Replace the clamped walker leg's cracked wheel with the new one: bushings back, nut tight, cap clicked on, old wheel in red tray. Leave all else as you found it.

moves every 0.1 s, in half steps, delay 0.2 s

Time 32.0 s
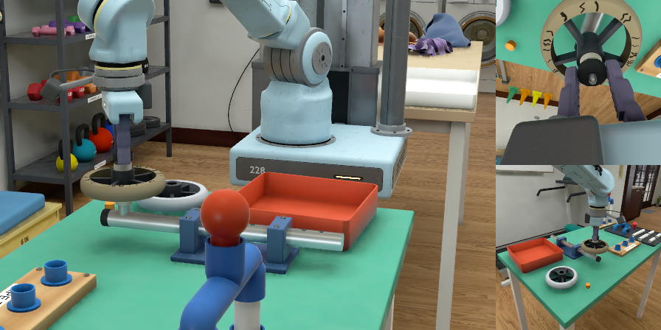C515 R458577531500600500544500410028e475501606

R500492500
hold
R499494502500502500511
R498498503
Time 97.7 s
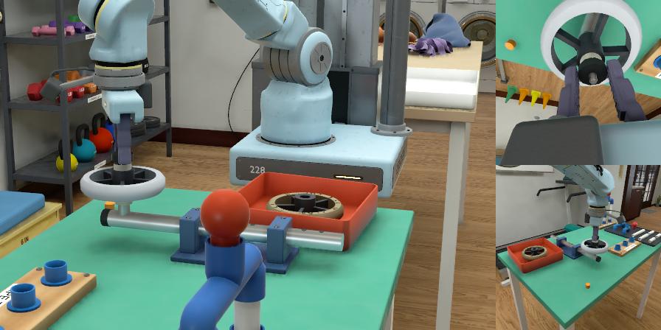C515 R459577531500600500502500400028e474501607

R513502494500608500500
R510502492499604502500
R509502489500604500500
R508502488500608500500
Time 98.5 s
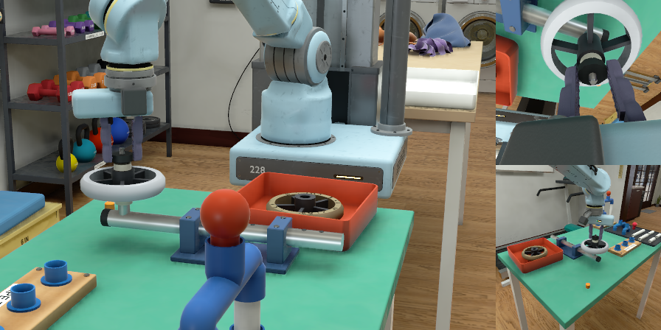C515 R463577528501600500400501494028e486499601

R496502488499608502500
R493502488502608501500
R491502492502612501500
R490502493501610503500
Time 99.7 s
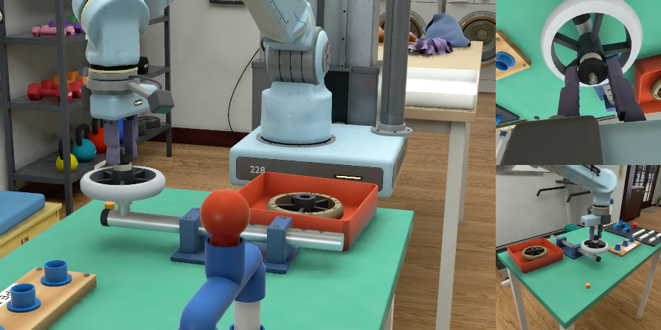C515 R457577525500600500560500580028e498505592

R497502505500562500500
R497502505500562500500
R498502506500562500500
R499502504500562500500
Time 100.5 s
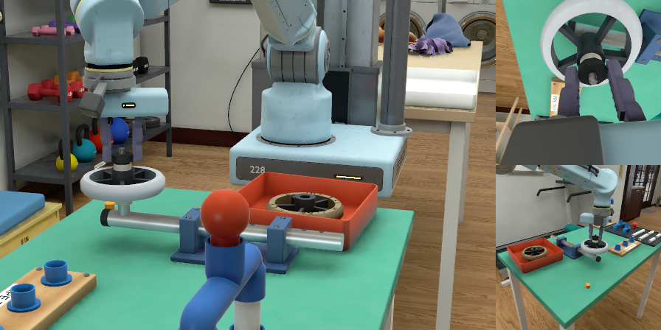C515 R456577527500600500600500504028e504506589

R502502504500552500500
R500500500500492500500
hold
hold
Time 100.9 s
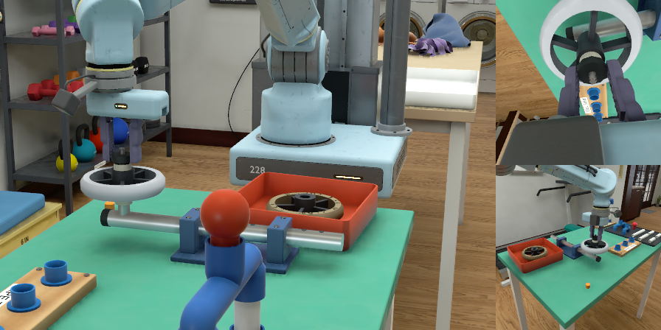C515 R456577528500600500598500480028e506506589

hold
hold
R503500507500534500500
R505500511500568500500
R507500512500582500500
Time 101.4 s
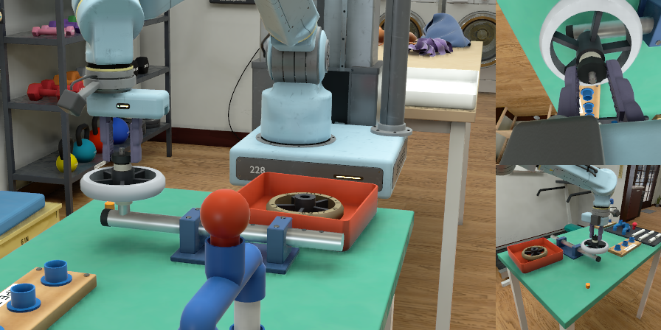C515 R456577528500600500598500481028e506506589

R508500510500582500500
R506500506500554500500
R503500502500522500500
hold
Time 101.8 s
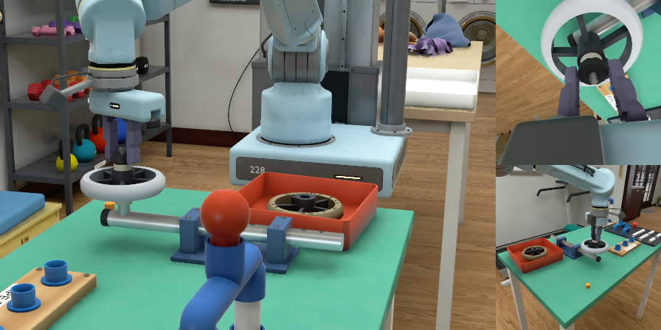C515 R457577530500600500575500434029e511507587

hold
R500500500500506500511
hold
hold
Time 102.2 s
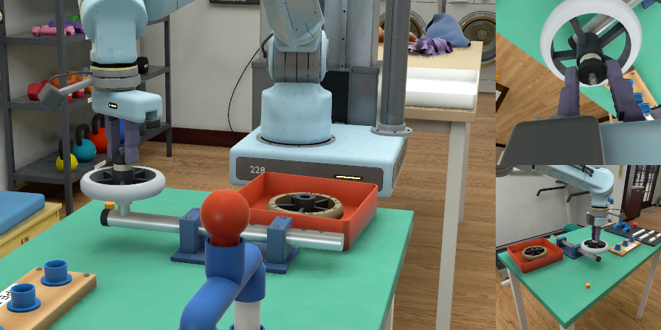C515 R457577530500600500573500431028e511507587

hold
R499498502
R498494503
R498482503
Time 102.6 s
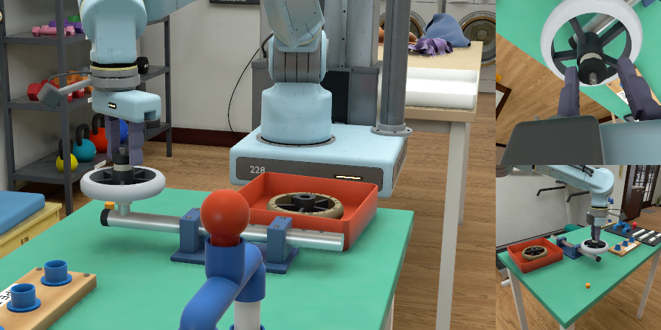C515 R457577530500600500571500430039e511507587

R498466503
R496466509500476500486
R494482523501432498500
R494502534501402498500
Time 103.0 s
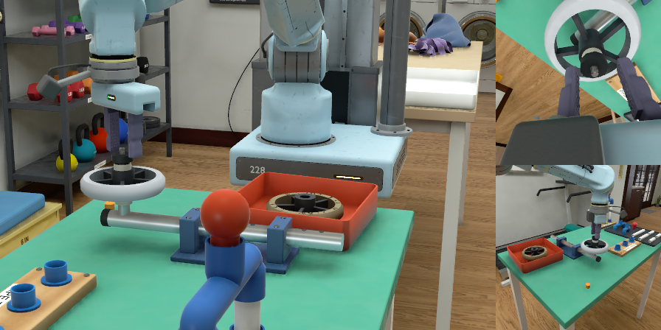C515 R456572531500600500576500435039e511504589

R491512542500394500500
R493518543500394500500
R492524545501392498500
R493526543501392498500
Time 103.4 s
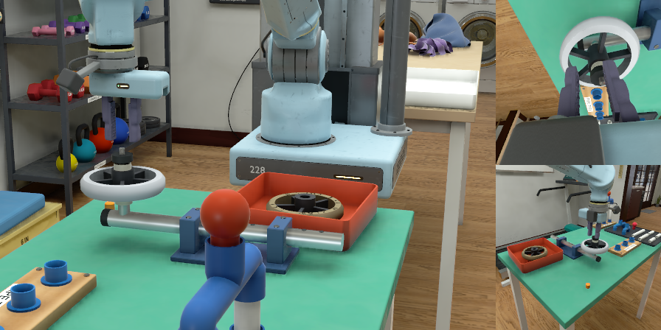C515 R455573539500600500600500496025e506495596

R493526543500392500500
R494526542500394500500
R493528539501394498500
R493530539501394498500
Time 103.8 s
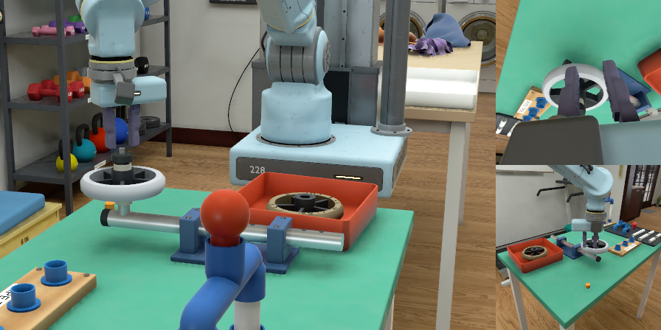C515 R453579549500600500564500577025e499490604

R493532539500394500500
R493534536500392500500
R495536533500392500500
R494538530500394500500e453504527
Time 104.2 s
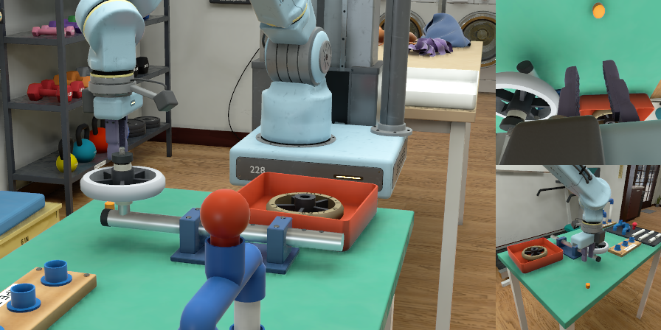C515 R451586557500600500499500600025e490488610

R497540527500394500500e451508523
R497540519500394500500e455512518
R498536511500394500500e457516514
R499532504500416500500
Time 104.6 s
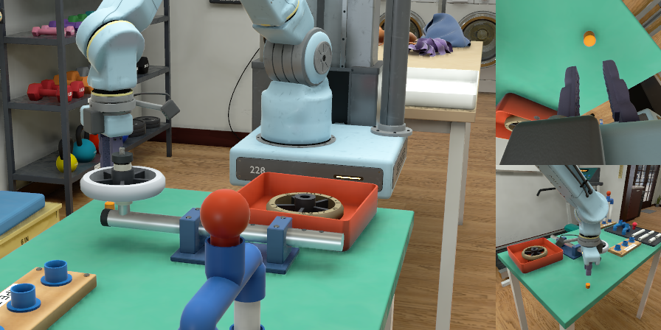C515 R450595563500600500420500560025e480489615

R501528503500460500500
R502520501
R500510500
hold
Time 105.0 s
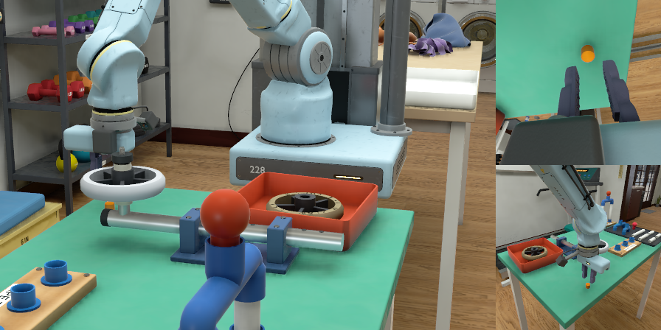C515 R450601564500600500403500526025e475492616

hold
R498516499
R498532499
R497532501
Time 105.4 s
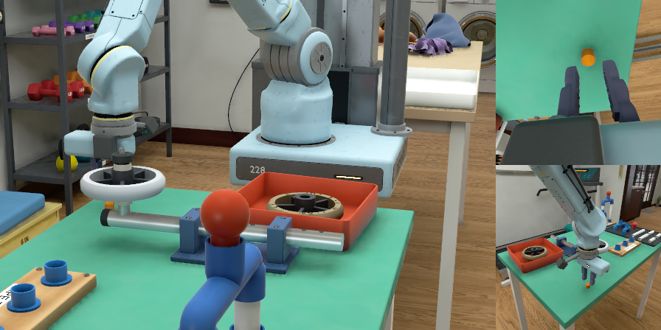C515 R450602564500600500403500526025e475493615

R499518502500500500494
R497508501
R496502502
R496500502
